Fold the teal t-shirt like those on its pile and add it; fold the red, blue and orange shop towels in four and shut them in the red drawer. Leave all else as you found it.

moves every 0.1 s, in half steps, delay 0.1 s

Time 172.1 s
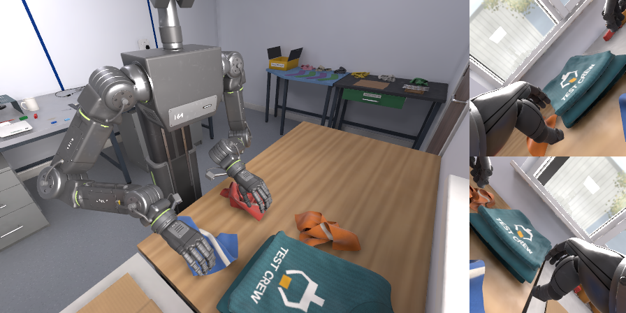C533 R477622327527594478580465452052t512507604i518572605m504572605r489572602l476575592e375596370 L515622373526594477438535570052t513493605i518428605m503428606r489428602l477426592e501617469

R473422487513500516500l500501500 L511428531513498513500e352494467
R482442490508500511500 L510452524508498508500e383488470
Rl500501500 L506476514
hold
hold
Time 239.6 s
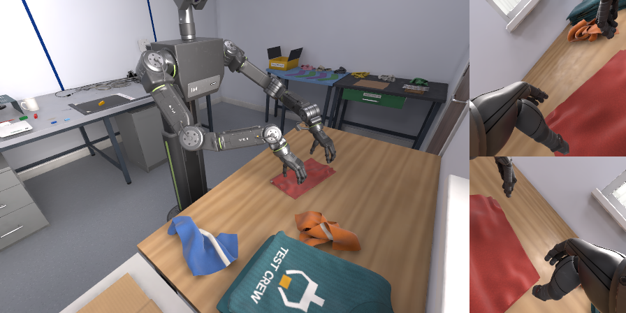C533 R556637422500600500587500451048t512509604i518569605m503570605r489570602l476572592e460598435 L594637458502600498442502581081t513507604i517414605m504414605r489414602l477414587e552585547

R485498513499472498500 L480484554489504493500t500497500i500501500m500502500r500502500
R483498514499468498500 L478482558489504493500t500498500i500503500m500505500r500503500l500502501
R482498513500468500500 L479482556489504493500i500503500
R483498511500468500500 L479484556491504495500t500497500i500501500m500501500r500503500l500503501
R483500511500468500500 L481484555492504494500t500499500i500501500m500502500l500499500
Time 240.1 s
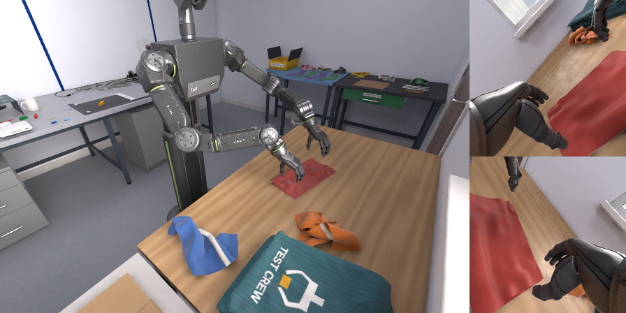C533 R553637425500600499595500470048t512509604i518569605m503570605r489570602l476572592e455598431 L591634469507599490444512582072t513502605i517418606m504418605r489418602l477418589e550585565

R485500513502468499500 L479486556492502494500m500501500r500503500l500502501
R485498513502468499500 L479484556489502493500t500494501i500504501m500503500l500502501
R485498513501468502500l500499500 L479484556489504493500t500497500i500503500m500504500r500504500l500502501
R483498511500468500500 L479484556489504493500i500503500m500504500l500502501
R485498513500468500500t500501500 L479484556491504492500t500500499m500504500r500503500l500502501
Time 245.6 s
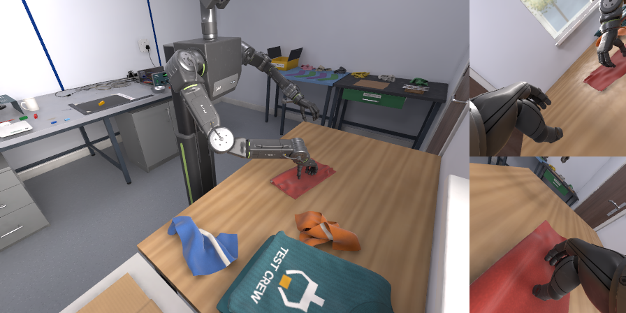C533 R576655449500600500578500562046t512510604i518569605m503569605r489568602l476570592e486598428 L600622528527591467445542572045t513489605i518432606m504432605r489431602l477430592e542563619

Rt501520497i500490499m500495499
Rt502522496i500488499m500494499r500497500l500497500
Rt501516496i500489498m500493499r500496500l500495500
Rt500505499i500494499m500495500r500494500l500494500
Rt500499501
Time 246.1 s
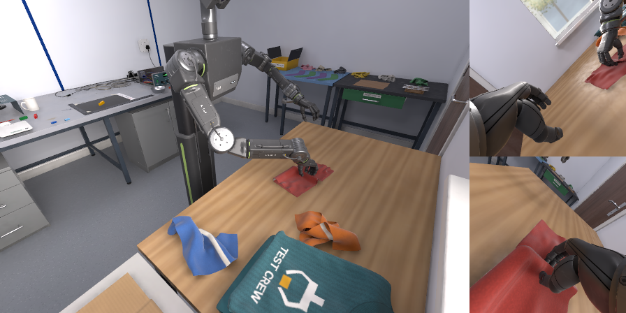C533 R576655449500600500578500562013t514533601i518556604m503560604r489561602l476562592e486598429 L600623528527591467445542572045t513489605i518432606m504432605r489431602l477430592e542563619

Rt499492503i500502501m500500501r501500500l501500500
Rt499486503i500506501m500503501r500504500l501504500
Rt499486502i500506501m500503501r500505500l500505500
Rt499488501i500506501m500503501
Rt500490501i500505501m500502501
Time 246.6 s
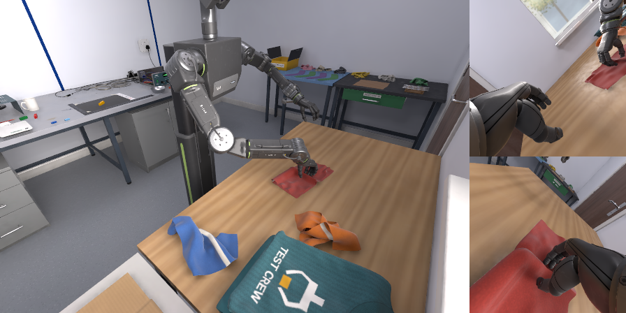C533 R576655449500600500578500562028t513520604i518560605m503561605r489562602l477564592e486598428 L600622528527591467445542572045t513489605i518432606m504432605r489431602l477430592e542563619

Rt500495501i500502501m500500501r500498500l500498500
Rt501506500i500499500m500499500r500495500l500495500
Rt501517497i500493499m500497499r500495500l500495500
Rt502524494i500490498m500495499
Ri500490498m500495499r500497500l500497500
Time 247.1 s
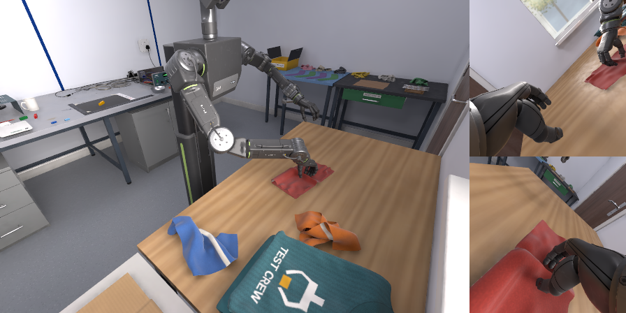C533 R576655449500600500578500562021t513525603i518558605m503560604r489558602l477560592e486598428 L600622528527591467445542572045t513489605i518432606m504432605r489431602l477430592e542563619

Rt501512496i500492498m500495499r500496500l500496500
Ri500494499m500495500r500496500l500496500
R497500499t500505499r500496500l500497500
Rt500506498i499495499m500496499l500497500
Rt500508498i499494499m500495499r500497500l500497500
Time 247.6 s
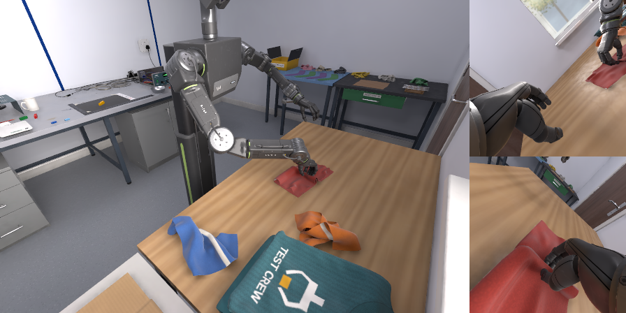C533 R576655449500600500578500562003t514537600i518551604m503555604r489552602l476554592e486598428 L600622528527591467445542572045t513489605i518432606m504432605r489431602l477430592e542563619

hold
Rt501508497i500493498m500496499r500497500l501498500
Rt501509496i500492497m501495499r500497500l501497500
Rt501510496
hold
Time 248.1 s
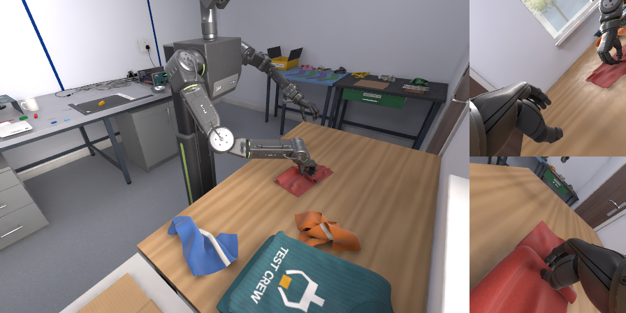C533 R576655449500600500578500562001t514537601i517551604m504551604r489548602l477550592e486598428 L600622528527591467445542572045t513489605i518432606m504432605r489431602l477430592e542563619

Ri500491498m500496499r500499500
Rr500499500l500499500
Rt500511496i499491497r500498500
Rt500512495i499490496m500495498l500498500
hold
Rr500498500
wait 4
R497490499
R497478499
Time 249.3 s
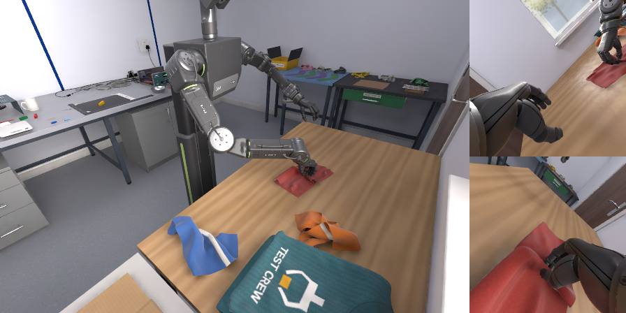C533 R576655449500600500578500562001t514537602i517550605m503551604r489546603l477547592e486598428 L600622528527591467445542572045t513489605i518432606m504432605r489431602l477430592e542563619

R497468499m500495499
R497464499
R497462499
R497462499t501513494i500489496l500499500
R497462499
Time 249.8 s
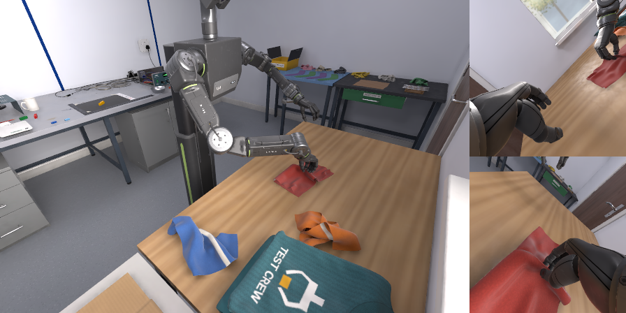C533 R576647449500600500578500562000t514537602i517550605m503549605r489545603l477547592e485597426 L600622528527591467445542572045t513489605i518432606m504432605r489431602l477430592e542563619

R497464499
R498464501m500496498
R498466501
R497474499r500499499
hold
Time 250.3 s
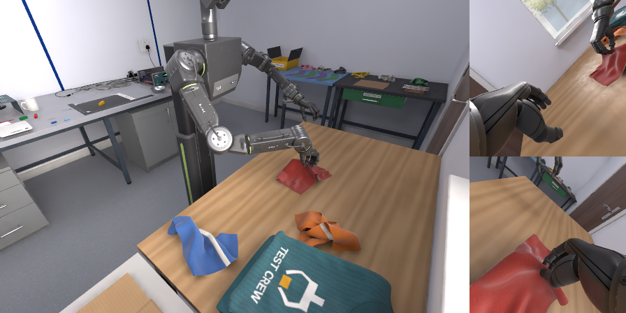C533 R576641449500600500578500562000t514537602i518550605m503548604r489545603l477546592e485596424 L600622528527591467445542572045t513489605i518432606m504432605r489431602l477430592e542563619

hold
hold
hold
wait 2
R497484499
R496470500
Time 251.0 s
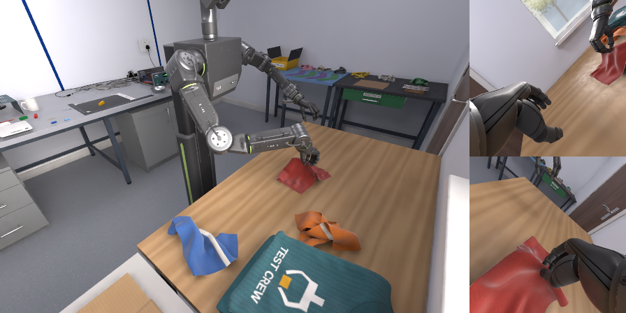C533 R576639449500600500578500562000t514538602i518550605m503548604r489544602l477546592e485595424 L600623528527591467445542572045t513489605i518432606m504432605r489431602l477430592e542563619

R493458500
R491456501
R487454501
R485456502
R483456503
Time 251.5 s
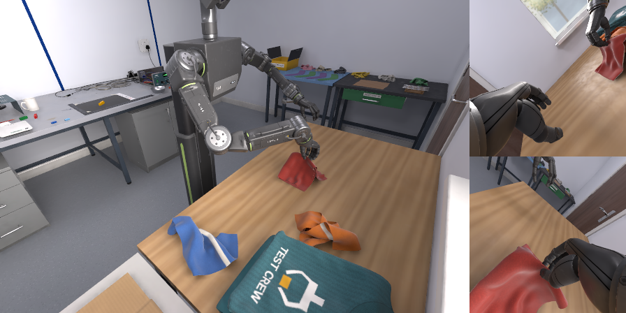C533 R574630449500600500578500562000t514538602i518550605m503548604r489544602l477546592e484594421 L600623528527591467445542572045t513489605i518432606m504432605r489431602l477430592e542563619

R483454503
R480454503500496500500e496480474
R476454503500494500500e495470465
R472456504500492500500e493462458
R465456505500492500500e490462457
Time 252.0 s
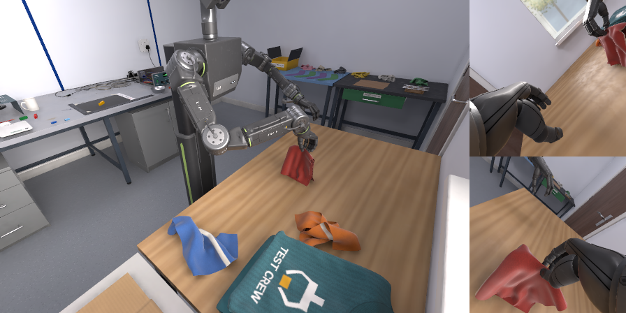C533 R571622450501600500577500564000t514538602i518550605m503548604r489544602l477546592e483591417 L600623528527591467445542572045t513489605i518432606m504432605r489431602l477430592e542563619

R461456505501492502500e486468462
R458454507501490502500e484468463
R454454510501490502500e481464462
R453458508500490500500e480462463
R465470505e485470472
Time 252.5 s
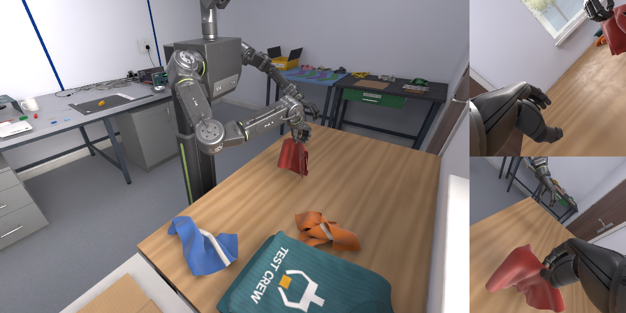C533 R562612452500600499572500569000t515538602i518550605m503548604r489544602l477546592e479582407 L600622528527591467445542572045t513489605i518432606m504432605r489431602l477430592e542563619

hold
hold
hold
hold
hold
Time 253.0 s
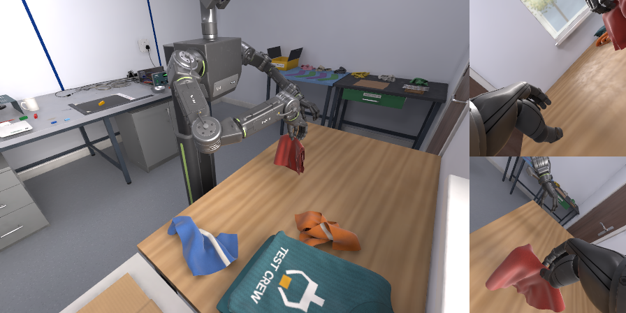C533 R560610452500600499571500570000t515538602i518550605m503548604r489544602l477546592e478580405 L600623528527591467445542572045t513489605i518432606m504432605r489431602l477430592e542563619

hold
hold
hold
hold
hold
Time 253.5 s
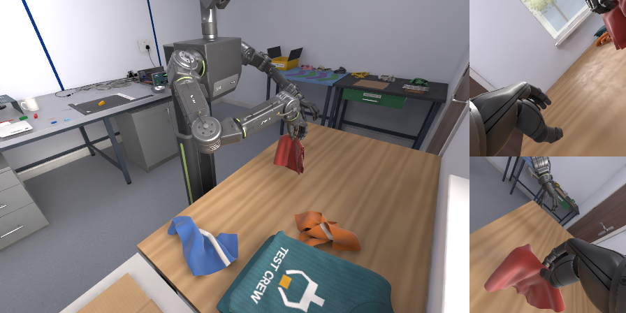C533 R560610452500600499571500570000t515538602i518550605m503548604r489544602l477546592e478580405 L600622528527591467445542572045t513489605i518432606m504432605r489431602l477430592e542563619

hold
hold
hold
hold
hold
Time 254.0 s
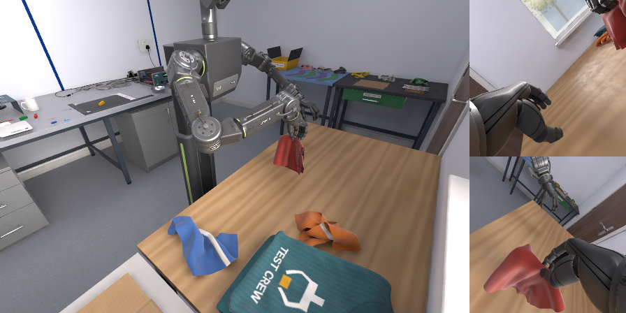C533 R560610452500600499571500570000t515538602i518550605m503548604r489544602l477546592e478580405 L600622528527591467445542572045t513489605i518432606m504432605r489431602l477430592e542563619

hold
hold
hold
hold
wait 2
B498498500
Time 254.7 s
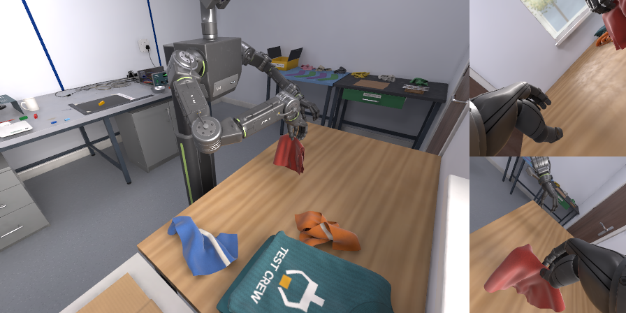C533 R560610452500600499571500570000t515538602i518550605m503548604r489544602l477546592e478580405 L600622528527591467445542572045t513489605i518432606m504432605r489431602l477430592e542563619

B493494500
B487487500
B480480500
R489496497502500499500 B473474500
B467469500
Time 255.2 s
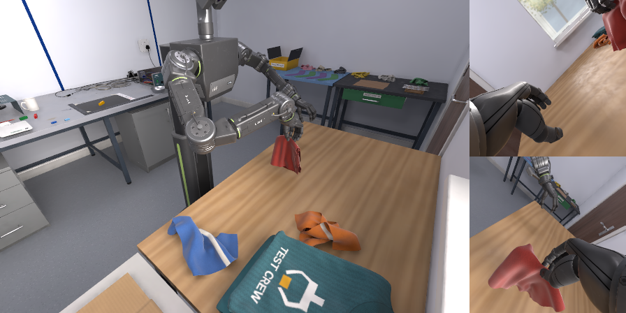C533 R551610450500600499571500570000t515538602i518550605m503548604r489544602l477546592e466580402 L592623526527591467445542572045t513489605i518432606m504432605r489431602l477430592e530564617

B463464500
B459460500
B455456500
B452454500
B451452500
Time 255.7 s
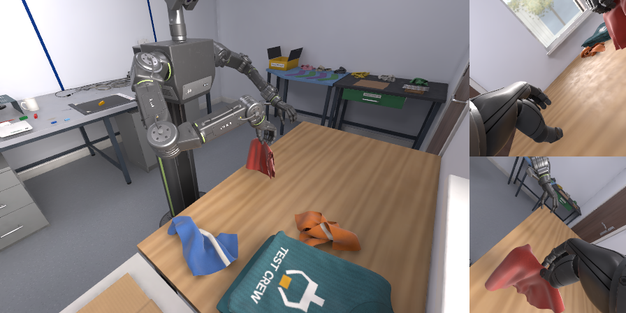C533 R525610444500600500571500570000t515538602i518550605m503548604r489544602l477546592e442580397 L565623521527591467445542572045t513489605i518432606m504432605r489431602l477430592e506563612

B450451499
B450452500
B451453500
B453455500
B456458500
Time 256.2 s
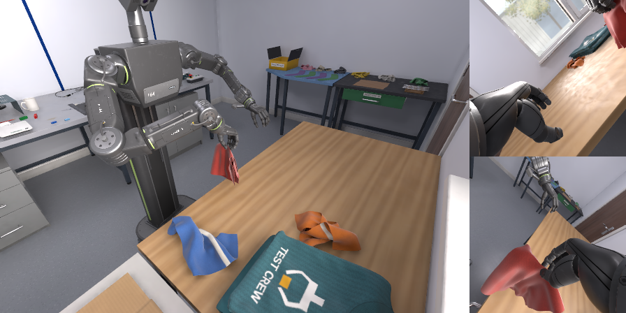C533 R488610436500600500571500570000t515538602i518550605m503548604r489544602l477546592e406580389 L528622512527591467445542572045t513489605i518432606m504432605r489431602l477430592e470563603

B461462500
B466466500
B470471500
B476477500
B483483500
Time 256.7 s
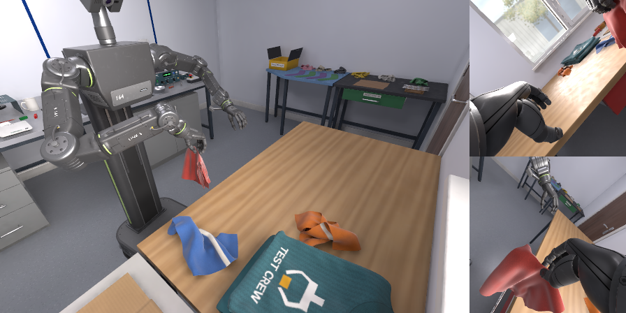C533 R458610429500600500571500570000t515538602i518550605m503548604r489544602l477546592e375580382 L499622506527591468445542572045t513489605i518432606m504432605r489431602l477430592e439564597

B490490500
hold
hold
hold
hold
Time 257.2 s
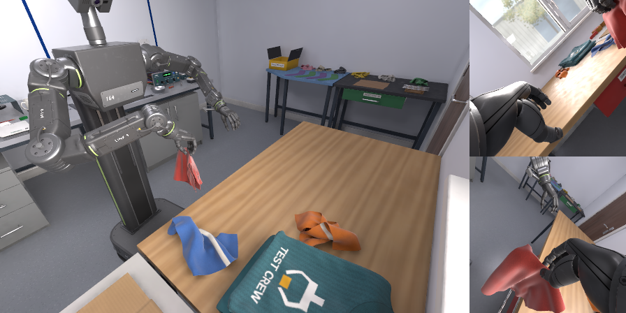C533 R453610428500600500571500570000t515538602i518550605m503548604r489544602l477546592e372580381 L494622505527591467445542572045t513489605i518432606m504432605r489431602l477430592e436564596

hold
hold
hold
hold
hold
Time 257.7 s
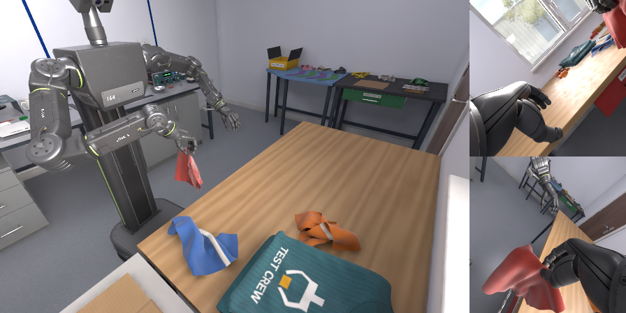C533 R453610428500600500571500570000t515538602i518550605m503548604r489544602l477546592e372580381 L494622505527591467445542572045t513489605i518432606m504432605r489431602l477430592e436564596

hold
hold
hold
hold
hold
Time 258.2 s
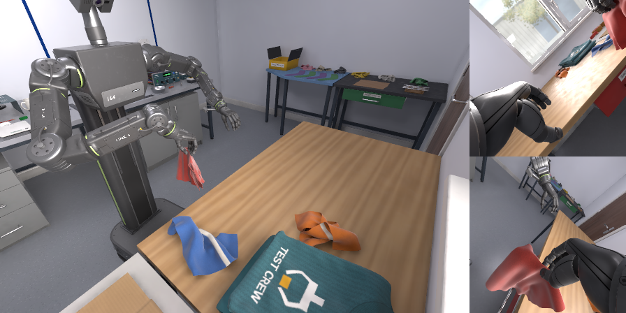C533 R453610429500600500571500570000t515538602i518550605m503548604r489544602l477546592e372580381 L494622505527591467445542572045t513489605i518432606m504432605r489431602l477430592e436563596

hold
hold
hold
hold
hold
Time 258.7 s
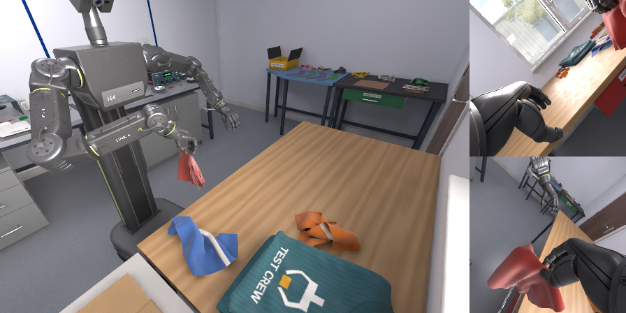C533 R453610429500600500571500570000t515538602i518550605m503548604r489544602l477546592e372580381 L494622505527591467445542572045t513489605i518432606m504432605r489431602l477430592e436563596

hold
hold
hold
hold
hold
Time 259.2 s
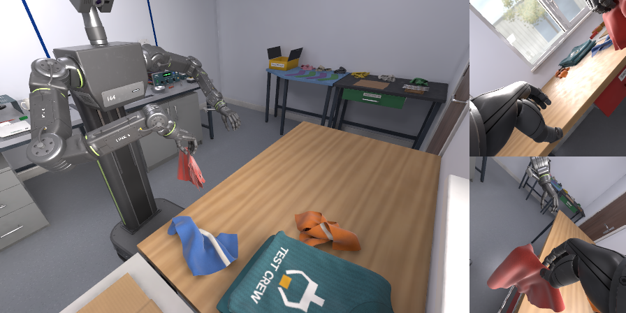C533 R453610429500600500571500570000t515538602i518550605m503548604r489544602l477546592e372580381 L494622505527591467445542572045t513489605i518432606m504432605r489431602l477430592e436563596

hold
hold
hold
hold
hold
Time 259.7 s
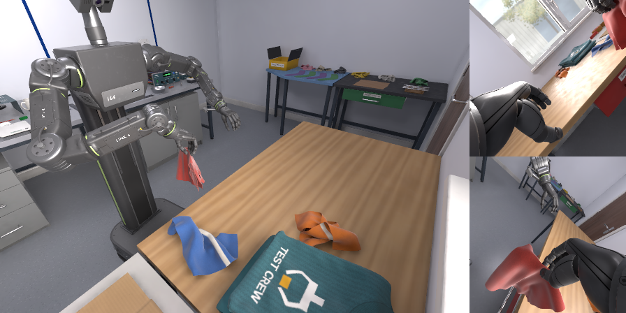C533 R453610429500600500571500570000t515538602i518550605m503548604r489544602l477546592e372580381 L494622505527591467445542572045t513489605i518432606m504432605r489431602l477430592e436563596

hold
hold
hold
hold
hold
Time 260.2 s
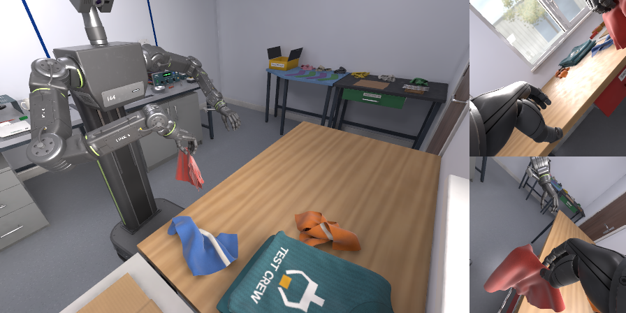C533 R453610429500600500571500570000t515538602i518550605m503548604r489544602l477546592e372580381 L494622505527591467445542572045t513489605i518432606m504432605r489431602l477430592e436563596

hold
hold
hold
hold
hold
R494486475501504497500 L475508475499498498500r500501500
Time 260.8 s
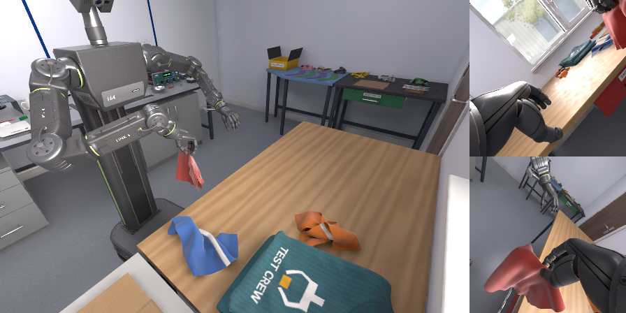C533 R453610429500600500571500570000t515538602i518550605m503548604r489544602l477546592e372580381 L494622505527591467445542572045t513489605i518432606m504432605r489431602l477430592e436563596

R494474452502508496500 L455520450495496496500t500499500l500501500
R492464434504510495500 L441526431494494494500i500501500m500501500r500501500
R490464431504512495500 L435526425492492495500i500500499r500501500
R491464433504512495500 L436528424492492495500t500495500i500503500m500502500
R492466434504512495500 L437528426492494495500t500499500i500501500m500501500r500501500l500501500
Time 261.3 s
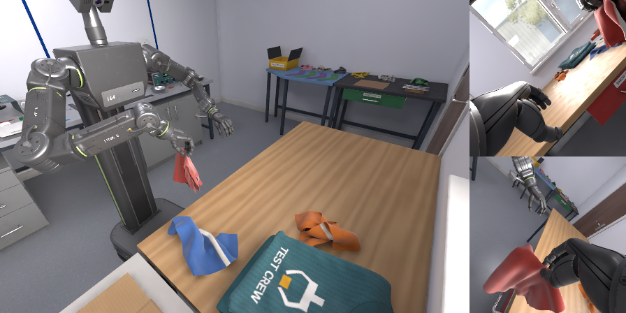C533 R452603417504600502576496565000t514538602i518550605m503548604r489544602l477546592e366577377 L484628492531588465443547567042t513488605i518433605m504433605r489432602l477431592e427583590

R493468439504512495500 L440528426491494494500
R492468441504512495500 L441528428491494494500r500501500
R492472446504512495500 L442526430492492495500
R493474450506512494500 L445526431492492495500t500499500i500501500m500501500r500501500e433572431
R493478455503512493500 L446526432492492495500e430562428
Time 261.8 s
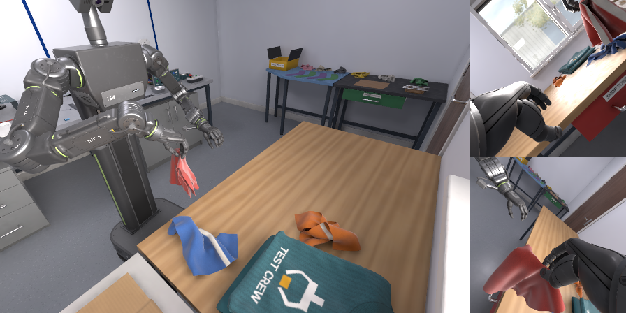C533 R451598405507600505581492558000t514538602i518550605m503548604r489544602l477546592e361574374 L473633478536585462442552562042t513487605i518434605m504433605r490433602l477432592e416599579

R494480459503510493500 L447528434494494494500r500501500l500501500
R493482462502510496500 L449526437494494494500
R492484465502508496500 L451526436494496494500r500501500l500501500
R494486468 L454526437494496494500i500501500m500501500
R494488468501506497500 L455526439495496496500r500501500l500501500
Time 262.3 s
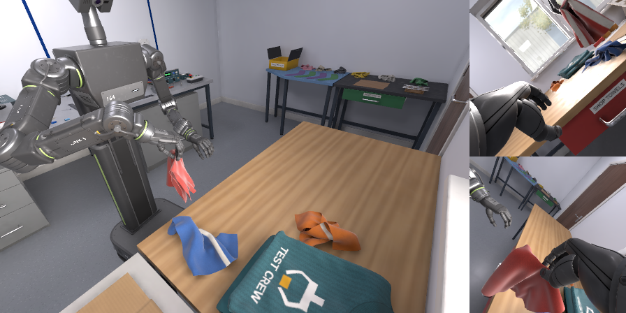C533 R450594397511599507584487552000t514538602i518550605m503548604r489544602l477546592e356572373 L463639464541582460441557557040t513487605i518435605m504434605r490434602l477433592e400610564

R495488470501506497500 L457526438495496496500t500499500
R495488473501506497500 L458524439495496496500r500501500l500501500
R496488474501506497500 L460524440495496496500i500501500m500501500
R494488475501506497500 L462524443495496496500e439500420
L475516459e485504460
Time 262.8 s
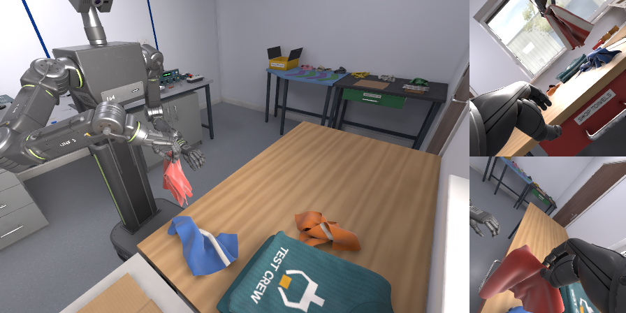C533 R450592390513599507586485548000t514538602i518550605m503548604r489544602l477546592e354570372 L454645450545579459441561553038t513486605i518436605m504436605r490435602l477434592e383614546

Le540510508
R501498502 L497502495499500498500e587512542
Le613508552
L500500504e627500548
R498498501500502500500 L497502499t500499500i500501500e619496532
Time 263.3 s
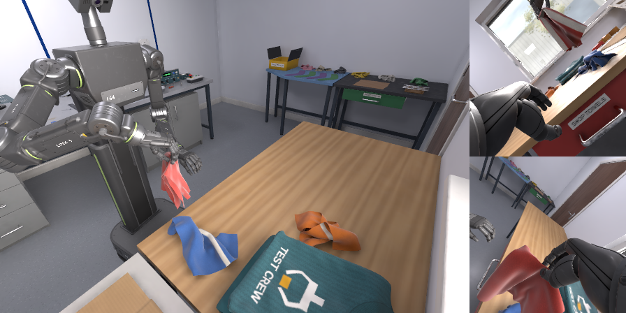C533 R450591388514599507587485547000t514538602i518550605m503548604r489544602l477546592e353570371 L452646446547578459442563552037t513486605i518436605m504436605r490435602l477434592e391616546

R496496493 L487510482499498498500e575500500
R494494487502504499500 L478518464498498497500r500501500l500501500
R495492484502506499500 L471522450495496496500m500501500
R493492485501506497500 L470522444495496496500t500499500i500501500r500501500l500501500
R494494487501506497500 L469522442495496496500
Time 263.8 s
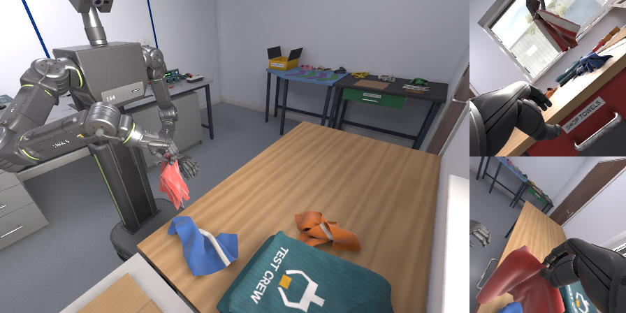C533 R449590386515599507588484544000t514538602i518550605m503548604r489544602l477546592e352569371 L448650438550576458442565549035t513485605i517437605m504437605r490436602l477435592e403617542

R495496492501506497500 L473520446495498496500
L482512464
hold
L496500498500500500500
hold
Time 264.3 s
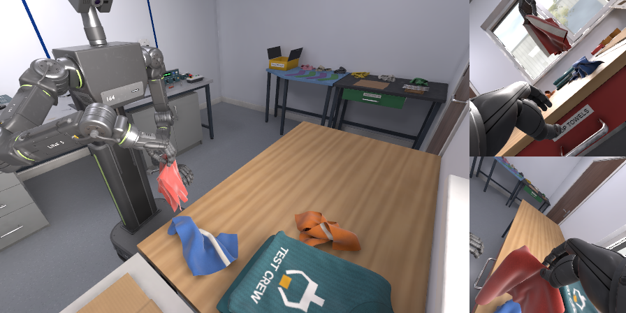C533 R449590384516598507589482542000t514538602i518550605m503548604r489544602l477546592e350569371 L444652431552574457443567547034t513484605i517438605m504437605r490437602l477435592e401618534

hold
hold
hold
hold
R500498504 L503498505
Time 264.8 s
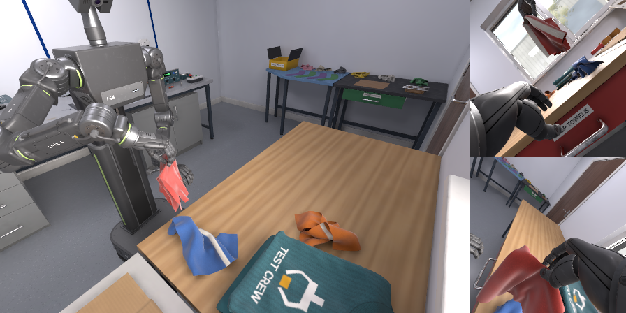C533 R449590384516598507589483542000t514538602i518550605m503548604r489544602l477546592e350569371 L444652431552574457443567547034t513484605i517438605m504437605r490437602l477435592e401618534

R501498506
hold
hold
L499500503
hold
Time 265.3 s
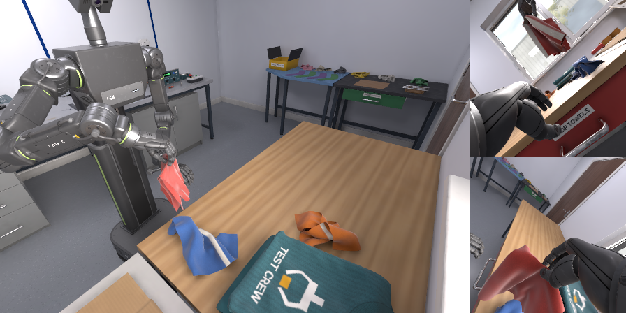C533 R449590385516598507589483542000t514538602i518550605m503548604r489544602l477546592e351569371 L445652431552574457443567547034t513484605i517438605m504437605r490437602l477435592e401618535

hold
hold
hold
hold
hold
R499504503e502504499 L499506503e502508499
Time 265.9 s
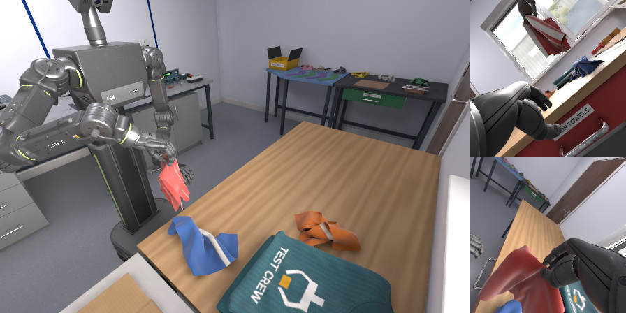C533 R449590385516598507589483542000t514538602i518550605m503548604r489544602l477546592e351569371 L445653431552574457443567547034t513484605i517438605m504437605r490437602l477435592e401618535

R499520503e502520499 L499522503e502524499
R499538503e500538500 L499540503e502540499
R499552503e500552500 L500552500e502550496
R499556503e500554500 L500556500e502554496
R498548504e502552499 L499548503e500554500
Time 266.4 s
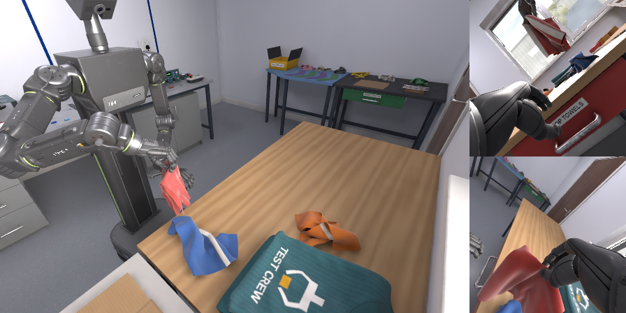C533 R449597385516598507589482542000t514538602i518550605m503548604r489544602l477546592e351574371 L445660431552574457443567547034t513484605i517438605m504437605r490437602l477435592e402623535

R498530504e502538499 L499532503e498538501
hold
R499502503
hold
hold
hold
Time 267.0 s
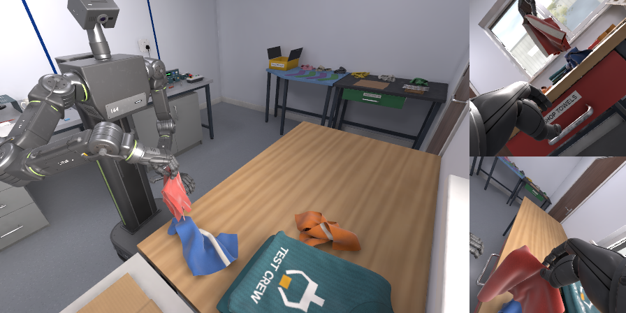C533 R449602385516598507589483542000t514538602i518550605m503548604r489544602l477546592e351582371 L445665431552574457443567547034t513484605i517438605m504437605r490437602l477435592e401630535

L508514495
L518528487
L525538480
L527538479
L525536480
L524534482
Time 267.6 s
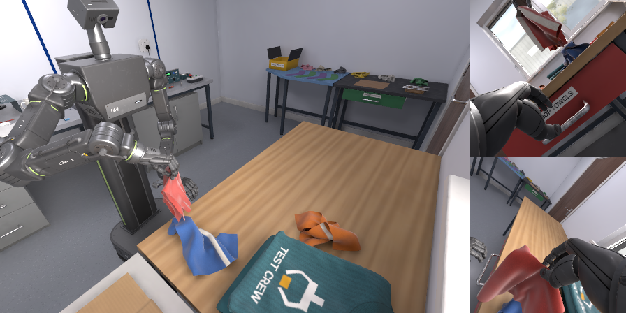C533 R449602385516598507589483542000t514538602i518550605m503548604r489544602l477546592e351582371 L448670428552574457443567547034t513484605i517438605m504437605r490437602l477435592e405630530

L521532485
L519528486
L519526486
L518526487
L516524488
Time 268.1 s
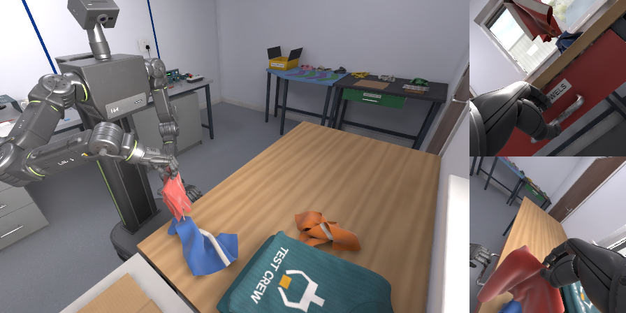C533 R449602385516598507589483542000t514538602i518550605m503548604r489544602l477546592e350582371 L453677424552574457443567547034t513484605i517438605m504437605r490437602l477435592e409629522

L516522488
L514520489
L513518490
L510514494
L508510497
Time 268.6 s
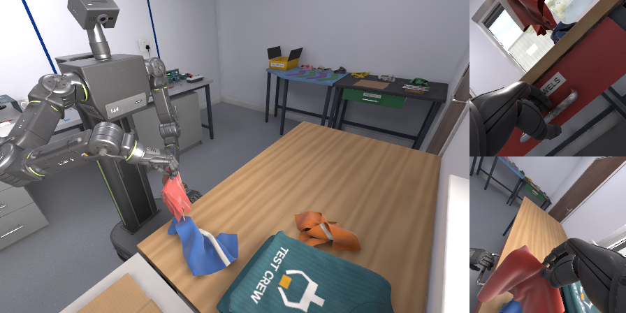C533 R449602385516598507589483542000t514538602i518550605m503548604r489544602l477546592e350582371 L457683421552574457443567547034t513484605i517438605m504437605r490437602l477435592e412627516

hold
hold
L500498500
Lt500497500i500503500m500503500r500503500l500503500
Lt500495500i500505500m500505500r500505500l500505500
Lm500505500r500505500l500505500
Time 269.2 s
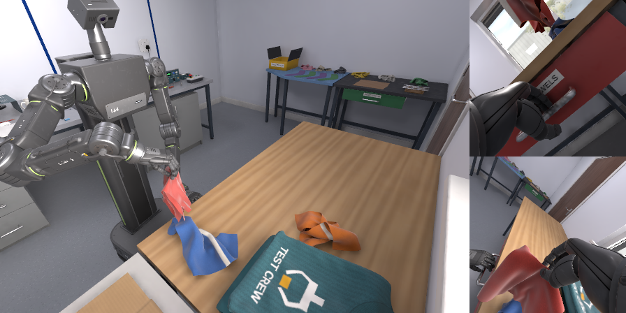C533 R449602385516598507589483542000t514538602i518550605m503548604r489544602l477546592e350582371 L458684420552574457443567547033t513484605i517439605m504438605r490437602l477436592e413627514

Lt500495499m500501499
Lt501482495i500509497m500505498
Lt500496499i500503499m500502499
Lt501489497i500506498m500504499r500506500l500506500
Lt499504502i500500501m499502501l500505500
